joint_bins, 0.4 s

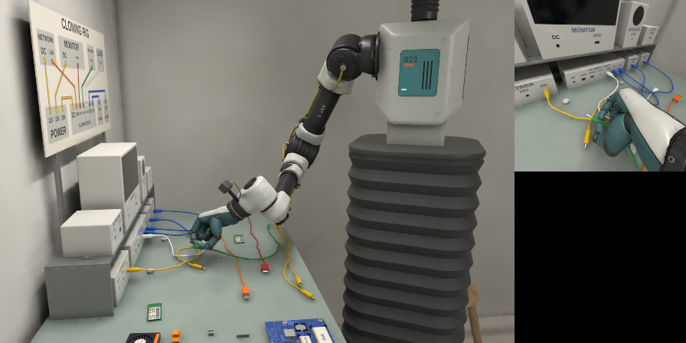R joints -27 28 101 -27 -73 142, 273 -509 43, 48 -23 -84, -35 -94 6, 0, tips 17 34 107, 19 53 108, 6 45 62, -10 43 55, -22 42 51. Torso joints 446. Base. Camera 1146 42 470, -90 -39 -21, -40 92 0

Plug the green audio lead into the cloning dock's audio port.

125 108 133 120 173 82 0 128 128 128 128 128 128 128 128 128 128 128 128 128 128 128 128 128 128 128
